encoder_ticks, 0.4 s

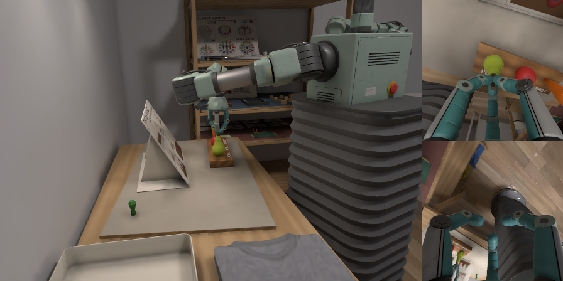R joints 113 59 -91 131 -109 119 43, 348 -260 1140, 0 0 -100, -98 17 0, 35, tips 0 -26 132, 22 13 132, -22 13 133. L joints 67 59 -69 116 -140 118 39, 425 309 961, -2 0 -100, 91 42 -2, 1, tips 0 9 146, 7 -4 146, -8 -4 146. Torso joints 427. Base. Camera -646 893 1306, 85 -43 -30, -46 -89 -3
3338,2720,1012,3541,808,3399,2537,35,0,-26,132,22,13,132,-22,13,133,2806,2722,1261,3368,460,3395,2494,1,0,9,146,7,-4,146,-8,-4,146,427,0,0,2048

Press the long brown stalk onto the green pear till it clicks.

3337,2720,1012,3540,807,3399,2537,35,0,-25,132,23,12,132,-22,13,133,2806,2721,1261,3368,458,3394,2495,9,0,14,146,11,-6,147,-12,-7,146,427,0,0,2048
